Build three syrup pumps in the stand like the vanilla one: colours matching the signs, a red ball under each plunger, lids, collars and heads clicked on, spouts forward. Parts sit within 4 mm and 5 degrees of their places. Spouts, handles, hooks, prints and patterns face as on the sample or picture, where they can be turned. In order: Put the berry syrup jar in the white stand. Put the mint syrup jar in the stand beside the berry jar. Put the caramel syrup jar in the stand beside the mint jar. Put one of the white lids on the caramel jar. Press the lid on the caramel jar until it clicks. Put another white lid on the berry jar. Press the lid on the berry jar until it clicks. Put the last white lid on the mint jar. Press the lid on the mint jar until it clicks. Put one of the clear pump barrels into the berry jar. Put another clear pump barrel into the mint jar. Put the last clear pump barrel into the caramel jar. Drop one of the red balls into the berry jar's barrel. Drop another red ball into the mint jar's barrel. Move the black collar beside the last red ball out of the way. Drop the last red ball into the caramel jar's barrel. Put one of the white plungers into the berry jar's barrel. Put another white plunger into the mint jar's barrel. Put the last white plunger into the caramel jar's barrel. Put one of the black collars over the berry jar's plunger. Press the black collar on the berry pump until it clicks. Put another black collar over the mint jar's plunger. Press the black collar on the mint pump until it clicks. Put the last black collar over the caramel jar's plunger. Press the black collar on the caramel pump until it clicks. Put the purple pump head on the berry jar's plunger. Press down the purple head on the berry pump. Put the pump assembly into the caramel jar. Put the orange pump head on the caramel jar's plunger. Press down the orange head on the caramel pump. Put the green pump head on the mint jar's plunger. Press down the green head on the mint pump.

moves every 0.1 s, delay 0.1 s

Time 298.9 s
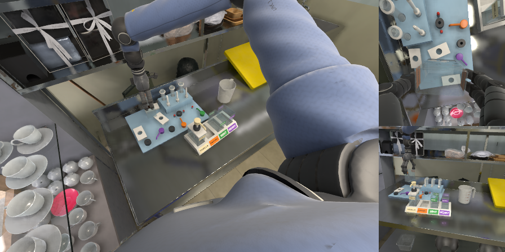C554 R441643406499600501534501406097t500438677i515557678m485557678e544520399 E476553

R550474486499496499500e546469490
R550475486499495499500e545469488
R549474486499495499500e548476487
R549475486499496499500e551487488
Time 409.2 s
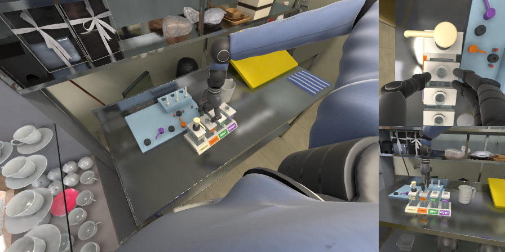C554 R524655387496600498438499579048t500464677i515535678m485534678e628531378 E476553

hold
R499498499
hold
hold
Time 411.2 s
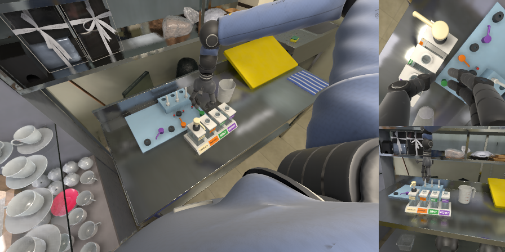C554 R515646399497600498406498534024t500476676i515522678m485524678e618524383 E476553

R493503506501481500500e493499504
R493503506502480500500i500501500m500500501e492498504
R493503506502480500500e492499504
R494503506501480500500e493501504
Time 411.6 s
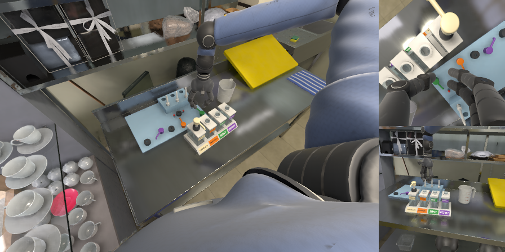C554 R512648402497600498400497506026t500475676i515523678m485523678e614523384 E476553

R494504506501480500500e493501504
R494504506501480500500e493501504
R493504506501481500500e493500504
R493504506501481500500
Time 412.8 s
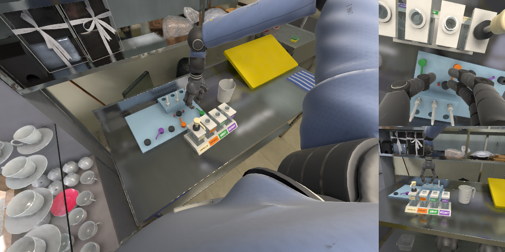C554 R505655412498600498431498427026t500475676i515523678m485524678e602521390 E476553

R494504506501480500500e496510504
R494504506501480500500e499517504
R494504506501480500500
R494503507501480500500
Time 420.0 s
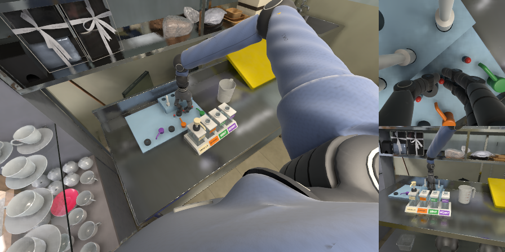C554 R487692434500600500598500482004t500484677i515508677m485514679e572545401 E476553

R504474497
R513465494500502500500
R524461491500504500500e529478492
R534462488499508500500
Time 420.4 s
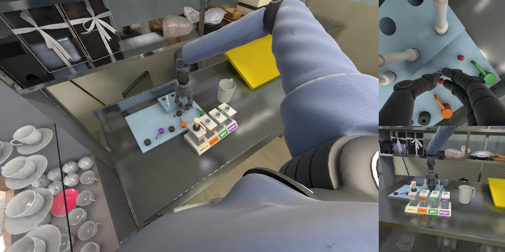C554 R490683433500600501598500481004t500484677i515508677m485513679e578539399 E476553

R540465486499513500500
R544469485499515500500
R546472485499515499500
R546473485499516499500
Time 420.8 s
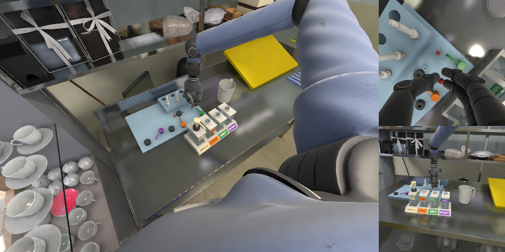C554 R505669429499600501594501466004t500484677i515508677m485513679e596532394 E476553

R546472485500516499500e547492477
R547472485500515499500e546492475
R546472485499515499500e547496473
R546474485499516500500e545498471
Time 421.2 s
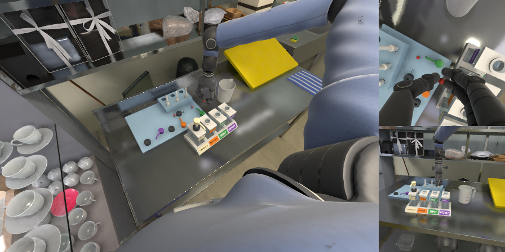C554 R524658423499600501584501446004t500484677i515508677m485514679e617528384 E476553

R546475485499516499500
R547477484499515499500
R545481485499513499500
R538490487500510499500
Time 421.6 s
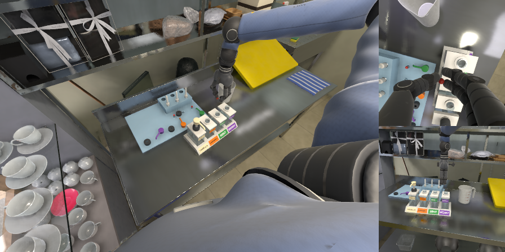C554 R544647418499600501570501429004t500484677i515508677m485513679e636528371 E476553

R529499490500507499500
R518510493
R509518496499502499500e505507497
R503517498e499505502
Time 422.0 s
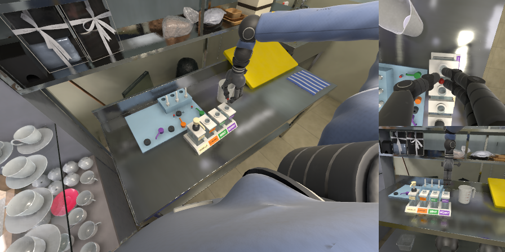C554 R556647414499600501562501422004t500484677i515508677m485514679e647532362 E476553

R500511499e500502501
R499504498e501503500
R499501498e501504500
Re501503500
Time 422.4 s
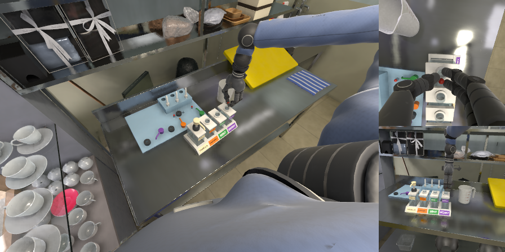C554 R558653414500600500561500421004t500484677i515508677m485514679e647533362 E476553

hold
hold
hold
hold
R500503499
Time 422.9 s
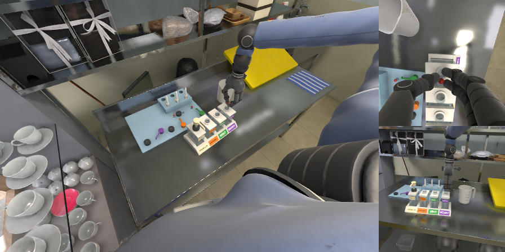C554 R558654414500600500561500421004t500484677i515508677m485514679e646534363 E476553

R501509499
R500512499
R500511498
R500506498
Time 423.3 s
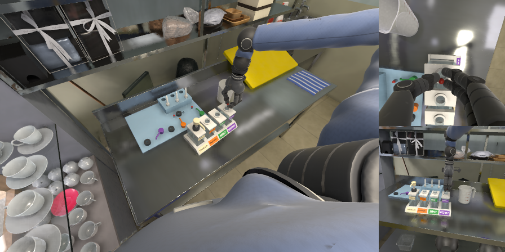C554 R558657414500600500561500421004t500484677i515508677m485514679e646535363 E476553

hold
hold
Rt500502499m500496499
R499499499t500501500m500499500
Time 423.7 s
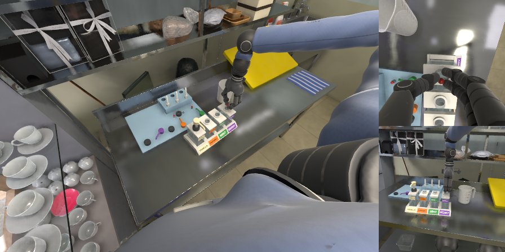C554 R558659414500600500562500421004t500484677i515508677m485513678e646536364 E476553

R499498499t500499500i500501500m500501500
R499496499t500498500i500503500m500502500
R499491499t500497500i500504500m500504500
R498485499t500496500i500505500m500504500e501495498
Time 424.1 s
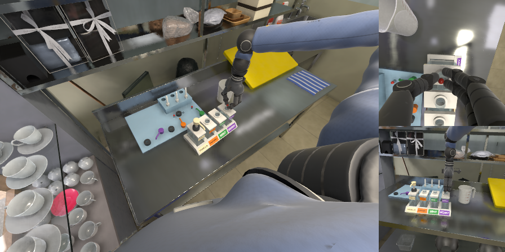C554 R558658414500600500561500421008t500482677i515510677m485515679e646536363 E476553

R492481502t500492500i500512501m500509500e495491503
R484481506t500495500
R472486513500505500500i500509501
R464493517500511500500i500504500m500502500
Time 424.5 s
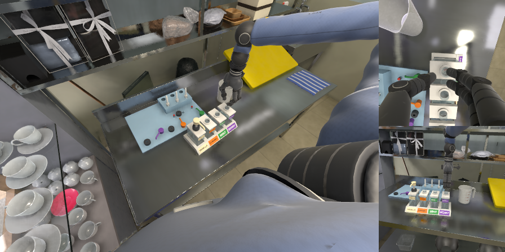C554 R553651416500600500561500421024t500475677i515521678m485523678e644532365 E476553

R460499520500515500500
R460503520500517500500e464495527
R461506519500519500500e463498526
R462507518501519500500e464501524
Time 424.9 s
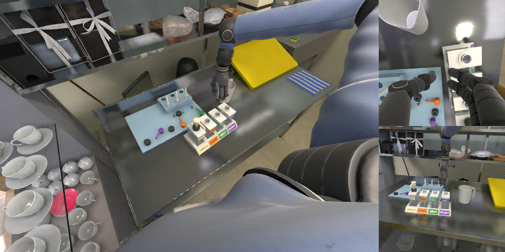C554 R538652425500600499542499409026t500475677i515523678m485524679e629529376 E476553

R462509518501519500500e464505523
R462510519501519501500e463508522
R463514518501519501500e465511520
R464517517501519501500e464513519
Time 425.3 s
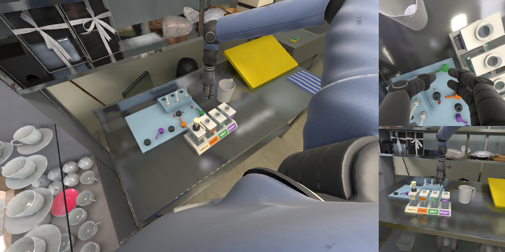C554 R522656433500600500515500401026t500475677i515523678m485524679e613529386 E476553

R467521516501519500500
R470525515501518500500
R475531512501518500500
R480535509501516501500
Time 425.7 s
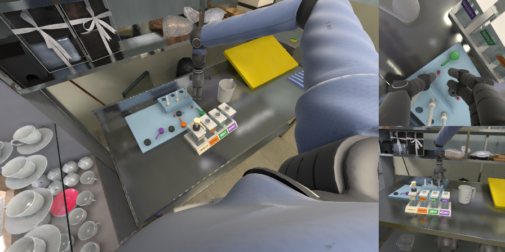C554 R509666440501600500488500401026t500475677i515523678m485524679e598535393 E476553

R488535505501511501500
R495532502501506501500e488520505
R498523499
R500513498
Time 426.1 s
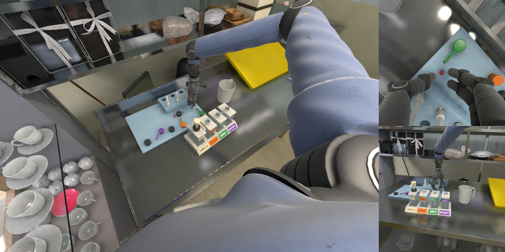C554 R504683442500600500474500403026t500475677i515523678m485524679e590546396 E476553

R500506498
R500500499
hold
hold
hold
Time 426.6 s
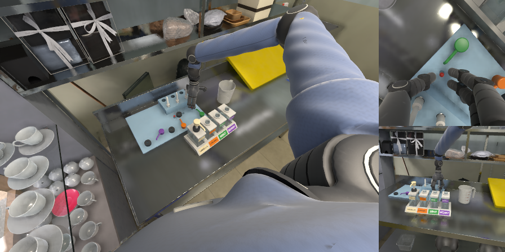C554 R504686442500600500474500403026t500475677i515523678m485524679e590548397 E476553

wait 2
R499503498
R499508498
R499514498
R499517499
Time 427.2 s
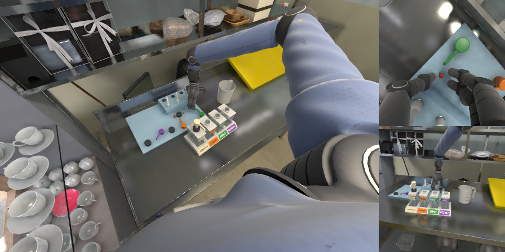C554 R504689442500600500474500403026t500475677i515523678m485524679e589550397 E476553

R499515499
R499510499
hold
R500500498
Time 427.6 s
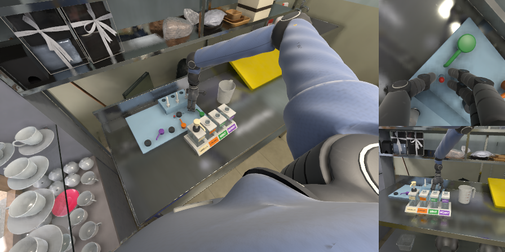C554 R504695442500600500474500403026t500475677i515523678m485524679e588553397 E476553

hold
hold
Rt500505499i500496500m500495499
Rt500506500i500495500m500494500
Rt500506500i500495500
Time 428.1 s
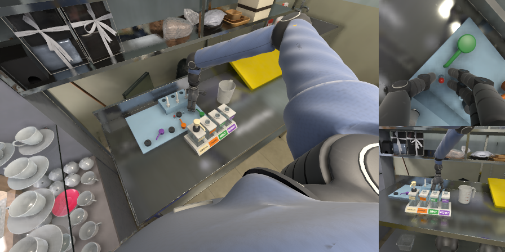C554 R504695442500600500474500403024t500476677i515523678m485523678e588554397 E476553

Rt500505500i500495500m500495500
Rt500506500i500495500m500494500
Rt500506500i500495500m500494500
Rt500505500i500495500m500494500
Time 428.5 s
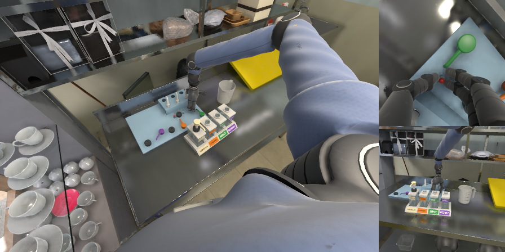C554 R504695442500600500474500403010t500484677i515516678m485516678e588554397 E476553

Rt500500499i500495500m500500499
Ri500495500m500500499
Ri500495500
Rt500505499i500499499m500495499
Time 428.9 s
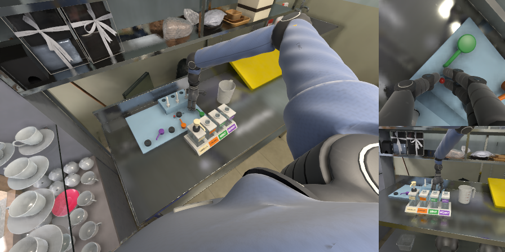C554 R504695442500600500474500403007t500484677i515511678m485516679e588554397 E476553

Rt500506499i500499499m500494499
hold
Rm500494498
hold
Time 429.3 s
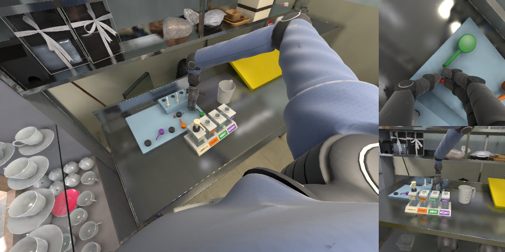C554 R504695442500600500474500403004t500486677i515509677m485515679e588554397 E476553

hold
R499496498
R499492498
R500483498
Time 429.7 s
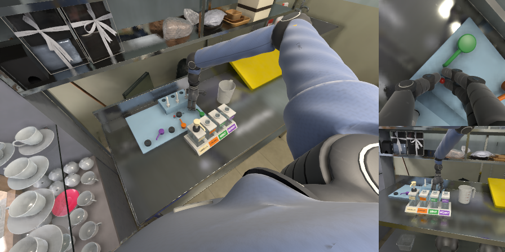C554 R504695442500600500474500403004t500486677i515509677m485515679e588554397 E476553

R502474496
R508464490500497499500
R515459482500492499500
R520461477500487500500e528477489
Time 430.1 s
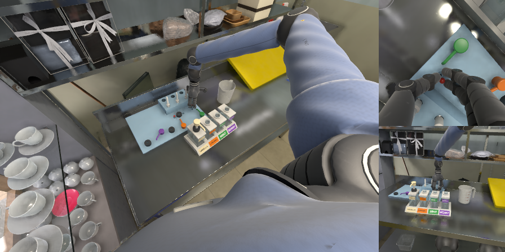C554 R505687441500600501474501403003t500486677i515509677m485515679e592549396 E476553

R521466475499483500500
R522470475499482499500
R522472474499481499500
R522474473499481499500
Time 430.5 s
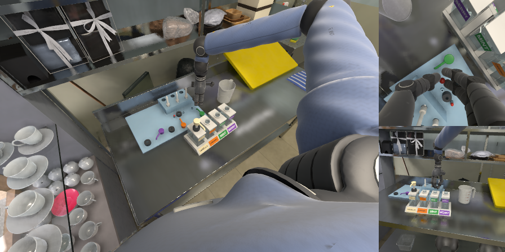C554 R514670431500600501497501400003t500486677i515509677m485515679e605538391 E476553

R523474472499481499500e528486485
R523474472499481500500e529486483
R523474472499481500500
R524475472500481499500
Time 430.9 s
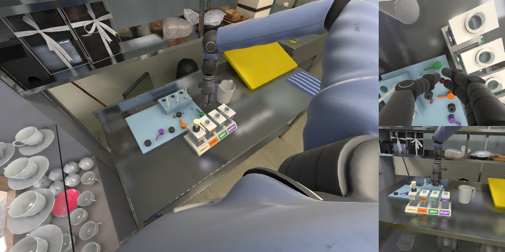C554 R523661420500600501525501403003t500486677i515509677m485515679e618533384 E476553

R524474472500481499500
R524477472499481499500
R523480472499482500500
R521488474499486500500e525499480
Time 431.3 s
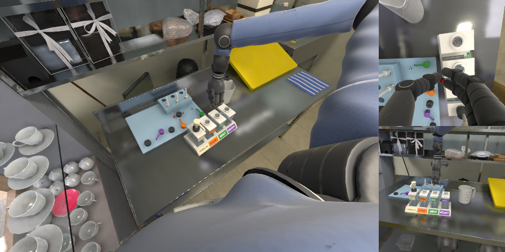C554 R534651410500600501550501413003t500486677i515509677m485515679e631530376 E476553

R518497478499490499500e519502485
R511508486e510507493
R506517492e504510498
R502517496
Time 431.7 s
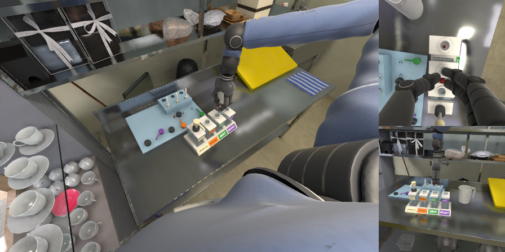C554 R541649402500600500563500422003t500486677i515509677m485515679e639531370 E476553

R500511498500500500500
R499504499
R499501498
hold
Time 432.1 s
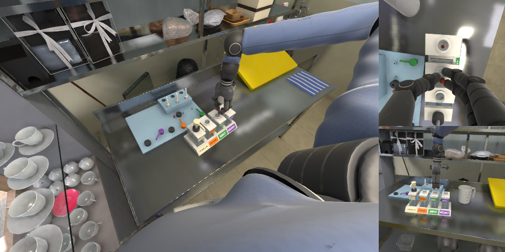C554 R542655401500600500563500422003t500486677i515509677m485515679e639533370 E476553

hold
hold
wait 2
R499501499e503509498
R499505499e501508499
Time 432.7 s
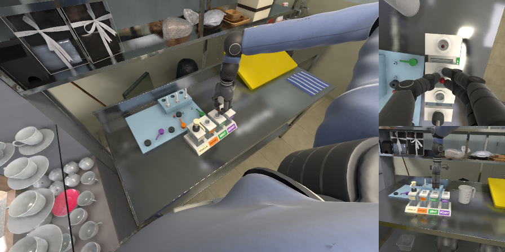C554 R542655401500600500563500422003t500486677i515509677m485515679e638533370 E476553

R499509499e501507500
R497509500
R498509500
R499506500
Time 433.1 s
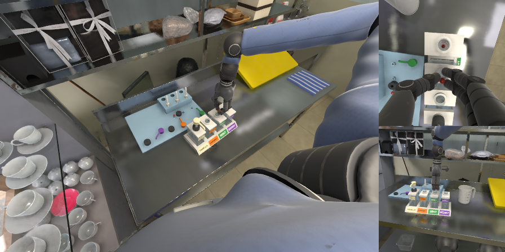C554 R541657401500600500563500422003t500486677i515509677m485515679e638534371 E476553

R499502499
hold
hold
hold
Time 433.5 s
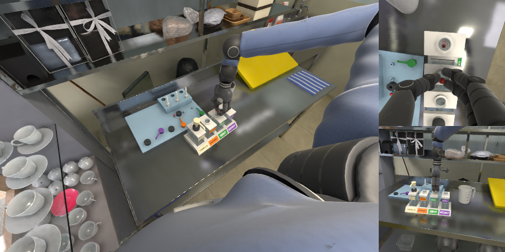C554 R541658401500600500563500422003t500486677i515509677m485514678e637534371 E476553

Rt500502499m500497499
R500499498t500501500m500499500
R500498498t500498500i500502500m500501500
R499497498t500497500i500503500m500503500
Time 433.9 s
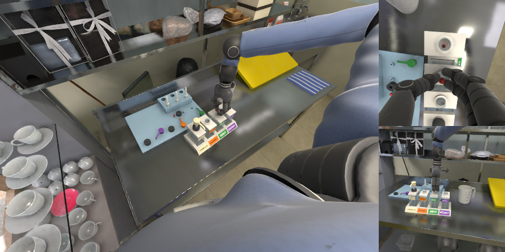C554 R541658401500600500563500422004t500485677i515509677m485515678e637534371 E476553

R498491499t500496500i500505500m500504500
R496485500t500493499i500510500m500508499
R489480503t500486500i500518501m500515500
R480481506500498500500t500485500i500519501m500515500
